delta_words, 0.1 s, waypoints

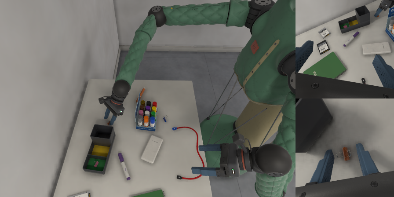R -212 885 565, -39 86 -34, -66 0 75, 42. L 175 620 244, -87 46 20, 41 43 80, 110. Base. Camera 917, 0 78 63, 100 0 0

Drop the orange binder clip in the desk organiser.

R left 1 down 8 near 2 tipaway 0 close 40 L right 0 tipaway 0 B500500500
